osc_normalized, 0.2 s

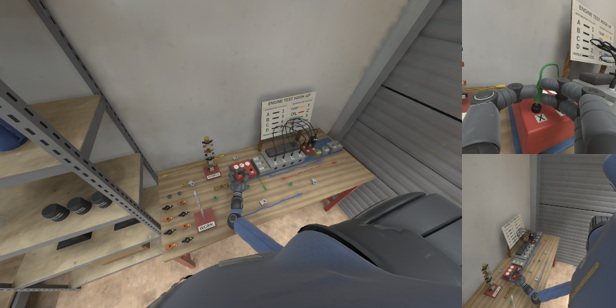R 716 -298 102, 91 -42 5, -42 -90 8, 4, tips 0 -14 158, 15 11 160, -15 13 160. Base. Camera 124 -29 1012, 62 -21 -75, -33 -94 0

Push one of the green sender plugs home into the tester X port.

[-0.001, 0.005, -0.016, 0.000, 0.000, 0.000, 1.00, 0.000, 0.000, 0.000, 0.000, 0.000, 0.000, 0.000, 0.000, 0.000, 0.000, 0.000, 0.000]
